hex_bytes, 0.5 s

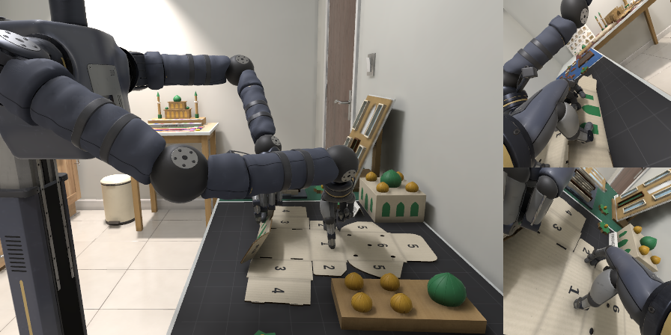R 177 362 800, 2 100 1, 20 -1 98, 81, tips 10 -5 123, 23 90 126, 6 92 124, -10 41 65, -21 39 59. L 11 331 804, -3 93 -38, 8 38 92, 35, tips 8 -14 113, 15 -84 116, 6 -43 74, -10 -40 66, -21 -39 60. Base. Camera 378, 0 24 97, 100 2 0

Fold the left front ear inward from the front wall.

80080080080080080031A8008008008008008008008008008008008008008008008097FB7FF7FC7F381698884983C812800800800800800800800800800800800800800800800
